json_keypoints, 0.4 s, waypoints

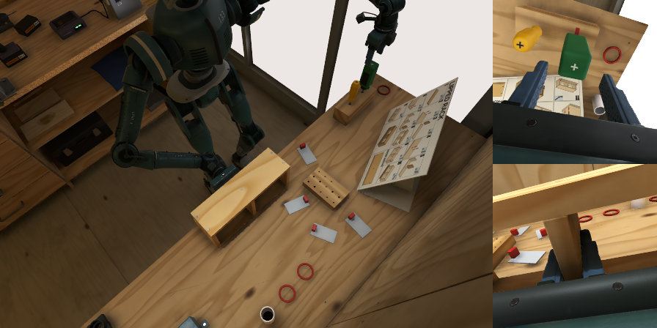R 516 -248 86, 100 -1 3, -1 -100 0, 15. L 512 435 264, 1 0 -100, -4 100 0, 64. Base. Camera 918 -489 1147, -40 28 -87, 68 73 -8
{"right": {"points": [396.1, -246.6, 81.9, 516.1, -230.3, 85.9, 515.8, -265.0, 86.0]}, "left": {"points": [511.6, 435.3, 384.3, 510.7, 476.8, 264.2, 513.9, 393.1, 264.5]}, "base": [0.0, 0.0, 0.000]}

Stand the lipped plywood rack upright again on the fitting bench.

{"right": {"points": [398.1, -247.6, 82.0, 518.1, -238.6, 85.9, 517.9, -258.6, 86.0]}, "left": {"points": [514.2, 434.1, 384.4, 513.1, 475.7, 264.3, 516.4, 392.0, 264.5]}, "base": [0.0, -0.1, 0.000]}
